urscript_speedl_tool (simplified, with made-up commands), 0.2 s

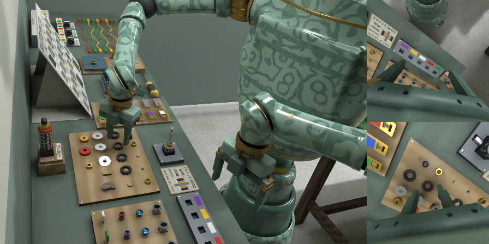R -105 650 825, 0 100 1, 92 1 -39, 47. L 203 543 547, 0 100 0, 69 0 -72, 110. Base. Camera 688, 8 56 82, 99 -15 0

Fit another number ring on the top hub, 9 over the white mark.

right: speedl(in_tool([0.000, 0.001, 0.058, 0.00, 0.00, 0.00]), a=5)
right: rq_move(146)
left: speedl(in_tool([0.000, 0.000, 0.000, 0.00, 0.00, 0.00]), a=5)
left: rq_move(0)
set_base([0.000, 0.000, 0.00])
